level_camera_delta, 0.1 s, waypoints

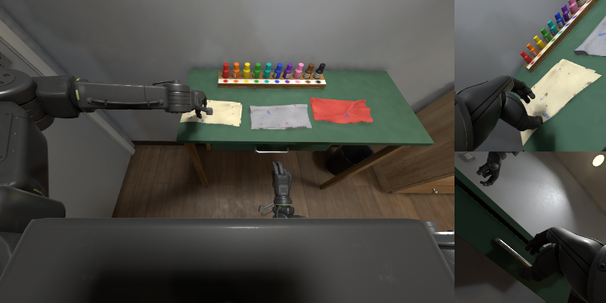R 194 630 254, 1 42 91, 0 -91 42, 33, tips 13 16 105, 20 62 106, 5 62 106, -8 34 55, -18 33 50. L -97 476 424, 1 100 9, -16 9 -98, 34, tips 13 -16 104, 20 -63 105, 5 -63 105, -8 -34 55, -18 -33 50. Base. Head 0 62. Camera 1353, 0 88 47, 100 0 0

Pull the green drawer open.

R499501540500500500499t500500501i500500500m500501500r500500500l500500500 L501501500500500500499t500500500i500500500m500500500r500500501l501500500 B500500500 E496499
